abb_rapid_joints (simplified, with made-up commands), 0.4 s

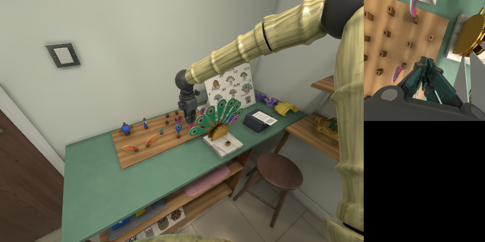R joints 131 15 40 101 -59 -59 120, 752 -48 111, 9 -14 -99, -86 -50 -1, 2. Torso joints 496. Base. Head 0 39. Camera 136 -1 596, 78 0 -63, 0 -100 0
MoveAbsJ [131.0,14.6,40.5,100.7,-59.4,-58.9,120.0], v10, fine, tool0;
g_MoveTo 2.0;
Set_torso [496.2];
Set_base [0.0,0.0,0.0];
Set_head [-0.1,38.9];

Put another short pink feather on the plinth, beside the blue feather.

MoveAbsJ [131.7,14.6,40.7,100.5,-58.6,-59.7,119.5], v30, fine, tool0;
g_MoveTo 0.0;
